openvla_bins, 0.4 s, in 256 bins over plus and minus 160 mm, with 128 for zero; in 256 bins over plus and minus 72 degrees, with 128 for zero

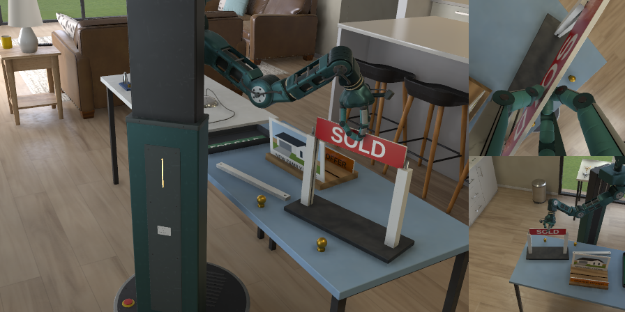R 364 -59 1534, 10 95 29, -72 27 -64, 0, tips 0 -13 153, 5 3 151, -6 3 150. Base. Camera 890, 3 -91 -41

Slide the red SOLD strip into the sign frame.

128 139 133 128 128 128 69 128 128 128 129 128 128 129 128 127 128 128 128
